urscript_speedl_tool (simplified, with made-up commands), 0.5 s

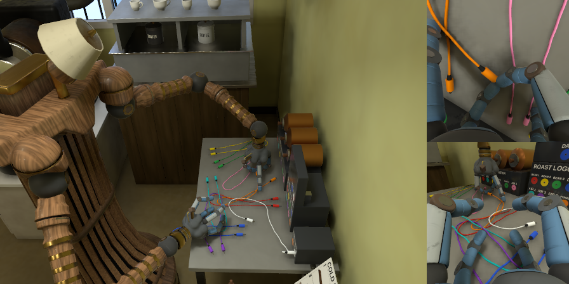R -43 1232 1012, 69 5 72, 48 70 -52, 76, tips 0 -48 179, 48 0 179, 0 48 179, -48 0 179. L 172 1312 1320, 0 100 0, -100 0 -2, 0, tips 0 10 162, 125 0 173, 0 -8 161, -123 0 174. Base. Camera 1328, -3 64 77, 100 5 0

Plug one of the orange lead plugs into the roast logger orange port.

right: speedl(in_tool([0.000, 0.000, 0.000, 0.00, 0.00, 0.00]), a=5)
right: rq_move(155)
right: set_thumb([0.000, 0.000, 0.000])
right: set_index([0.000, 0.000, 0.000])
right: set_middle([0.000, 0.000, 0.000])
right: set_ring([0.000, 0.000, 0.000])
left: speedl(in_tool([0.078, 0.043, -0.128, 0.02, -0.10, 0.36]), a=5)
left: rq_move(255)
left: set_thumb([0.000, 0.015, 0.017])
left: set_index([-0.009, 0.000, 0.003])
left: set_middle([0.000, -0.021, 0.028])
left: set_ring([0.011, 0.000, 0.004])
set_base([0.000, 0.000, 0.000])
